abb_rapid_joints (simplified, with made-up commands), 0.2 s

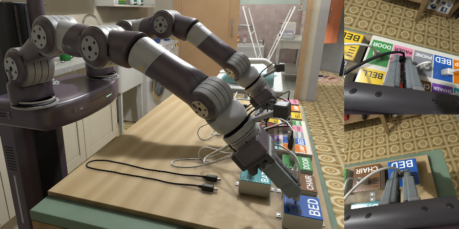R joints 14 56 27 31 26 24 144, 758 -325 80, 71 1 -70, 2 -100 1, 12. L joints -12 64 1 57 -42 17 -128, 758 89 77, 71 5 -70, 7 -100 0, 12. Torso joints 682. Base. Camera 701 -860 390, -30 90 -32, 95 32 0
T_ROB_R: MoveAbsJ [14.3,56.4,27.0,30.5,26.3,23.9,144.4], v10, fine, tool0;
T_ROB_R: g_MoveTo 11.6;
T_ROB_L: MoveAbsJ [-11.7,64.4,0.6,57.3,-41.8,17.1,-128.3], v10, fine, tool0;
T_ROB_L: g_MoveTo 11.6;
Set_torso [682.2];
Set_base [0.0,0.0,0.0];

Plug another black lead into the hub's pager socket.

T_ROB_R: MoveAbsJ [14.3,57.0,26.2,30.5,25.7,24.7,145.1], v20, fine, tool0;
T_ROB_R: g_MoveTo 0.0;
T_ROB_L: MoveAbsJ [-11.6,65.5,0.0,56.8,-40.1,17.4,-130.0], v30, fine, tool0;
T_ROB_L: g_MoveTo 0.0;
Set_base [0.1,-0.1,0.0];
